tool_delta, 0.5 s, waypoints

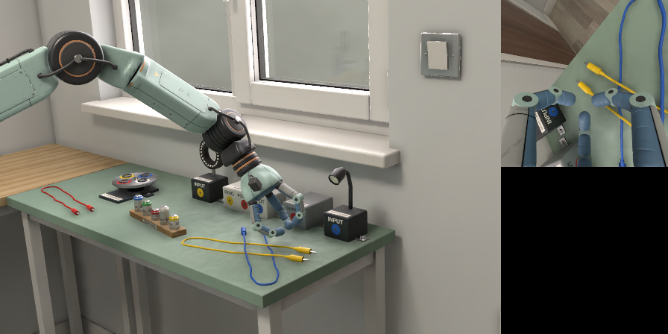R 51 551 1451, 51 80 -31, -69 59 42, 26, tips 0 -23 133, 17 10 132, -17 10 132. Base. Camera 601, -2 27 96, 100 6 0

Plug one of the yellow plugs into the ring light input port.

R499505526498499499483t500509500i492495500m508495500
